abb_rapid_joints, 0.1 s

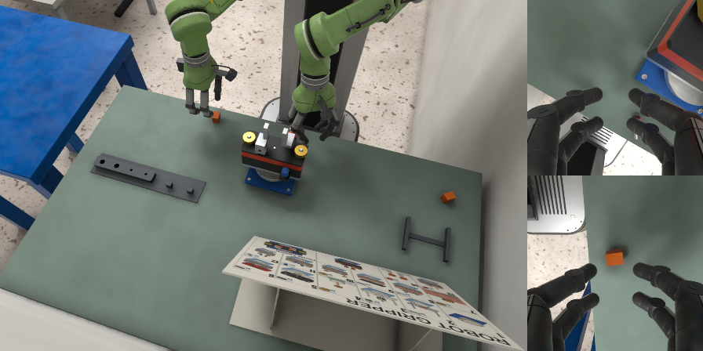R joints 4 -26 39 90 133 130 127, 386 -217 865, 0 0 -100, 100 3 0, 37, tips 19 -26 146, 18 27 146, -18 27 146, -18 -27 147. L joints -30 -33 57 72 133 113 -68, 397 64 863, 16 11 -98, 50 -87 -2, 27, tips 18 21 147, 18 -21 146, -18 -21 146, -18 21 146. Torso joints 800. Base. Camera 933 111 1603, -46 -15 -88, -30 95 -1
T_ROB_R: MoveAbsJ [3.7,-25.6,39.2,90.1,132.9,130.4,127.4], vmax, fine, tool0;
T_ROB_R: g_MoveTo 37.5;
T_ROB_R: Set_thumb [18.7,-26.5,146.2];
T_ROB_R: Set_index [18.4,27.0,146.2];
T_ROB_R: Set_middle [-18.4,27.2,146.4];
T_ROB_R: Set_ring [-18.4,-26.6,146.6];
T_ROB_L: MoveAbsJ [-30.3,-32.7,57.5,72.4,132.8,112.6,-67.6], vmax, fine, tool0;
T_ROB_L: g_MoveTo 26.6;
T_ROB_L: Set_thumb [18.3,21.3,146.7];
T_ROB_L: Set_index [18.4,-21.2,146.2];
T_ROB_L: Set_middle [-18.4,-20.9,146.5];
T_ROB_L: Set_ring [-18.4,21.3,146.4];
Set_torso [800.2];
Set_base [0.0,0.0,0.0];

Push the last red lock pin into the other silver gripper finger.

T_ROB_R: MoveAbsJ [3.6,-25.7,39.2,90.2,132.8,130.3,127.4], vmax, fine, tool0;
T_ROB_R: g_MoveTo 37.4;
T_ROB_R: Set_thumb [18.7,-26.0,146.4];
T_ROB_R: Set_index [18.4,26.6,146.2];
T_ROB_R: Set_middle [-18.4,26.8,146.4];
T_ROB_R: Set_ring [-18.4,-26.9,146.5];
T_ROB_L: MoveAbsJ [-35.1,-28.8,56.0,70.0,132.1,112.8,-63.0], vmax, fine, tool0;
T_ROB_L: g_MoveTo 26.9;
T_ROB_L: Set_thumb [18.6,21.6,146.9];
T_ROB_L: Set_index [18.4,-21.6,146.3];
T_ROB_L: Set_middle [-18.4,-21.3,146.6];
T_ROB_L: Set_ring [-18.4,21.6,146.4];
Set_base [0.1,0.0,0.0];
